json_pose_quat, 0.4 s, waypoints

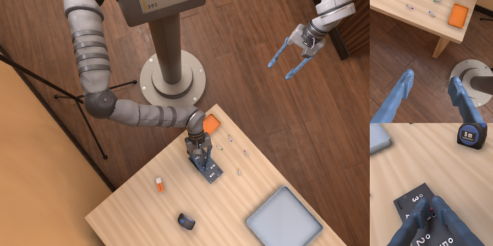R 701 -46 43, 78 -5 -62, -6 -100 0, 5. L 441 328 246, 24 -34 -91, -82 -57 0, 60. Camera 637 -112 1053, -14 5 -99, 32 95 0
{"right": {"position": [0.701, -0.046, 0.043], "rotation": [0.012, 0.899, -0.029, 0.436], "gripper": 0.005}, "left": {"position": [0.441, 0.328, 0.246], "rotation": [0.099, 0.867, -0.450, 0.190], "gripper": 0.060}}

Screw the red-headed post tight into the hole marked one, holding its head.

{"right": {"position": [0.702, -0.045, 0.043], "rotation": [0.149, 0.846, -0.304, 0.411], "gripper": 0.000}, "left": {"position": [0.442, 0.328, 0.246], "rotation": [0.100, 0.867, -0.450, 0.190]}}
